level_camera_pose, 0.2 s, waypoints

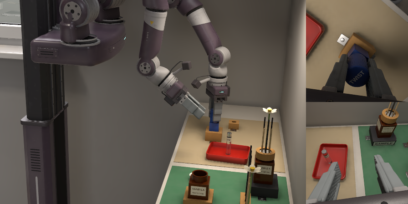R 162 560 1537, 76 62 -21, -14 -17 -98, 60. L 241 654 1755, -1 100 0, -23 0 97, 33. Base. Camera 1596, 1 33 95, 100 -2 0
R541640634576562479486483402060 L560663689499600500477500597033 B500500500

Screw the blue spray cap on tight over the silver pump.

R541640634575562479487483402060 L560664689499600500562500578023 B499501500
